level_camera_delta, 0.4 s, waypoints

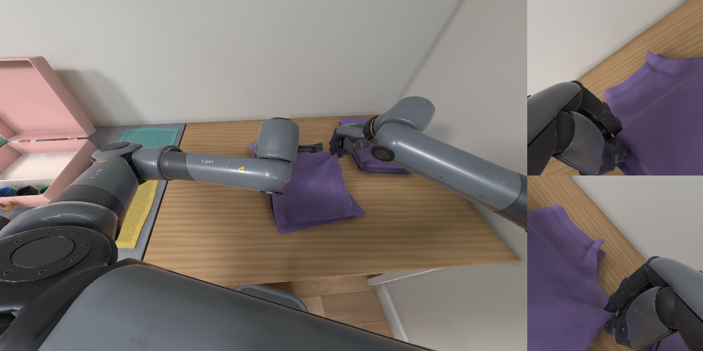R 241 407 405, 0 100 1, -36 -1 93, 0, tips 17 44 121, 24 57 124, 6 52 122, -13 51 121. L 19 408 356, 0 100 1, 23 1 -97, 2, tips 16 -40 122, 24 -58 125, 6 -59 125, -13 -52 121. Base. Head 14 52. Camera 519, 0 79 61, 100 0 0

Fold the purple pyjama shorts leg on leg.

R500463500t502512495i499489496m500499499r500500500 L500463499500500500498t506467482i498522490m500513494r500500499 B500500500 E500500
